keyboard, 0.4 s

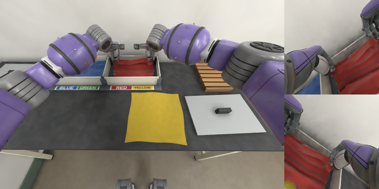R 37 392 531, 0 100 10, -5 -10 99, 0, tips 15 46 121, 22 57 125, 3 55 124, -12 52 122. L -142 392 531, 0 100 10, -3 10 -99, 0, tips 15 -43 123, 19 -56 125, 4 -52 124, -12 -49 122. Base. Head 0 54. Camera 471, 0 81 58, 100 0 0

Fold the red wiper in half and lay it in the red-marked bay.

R> s1 L> f1 s2
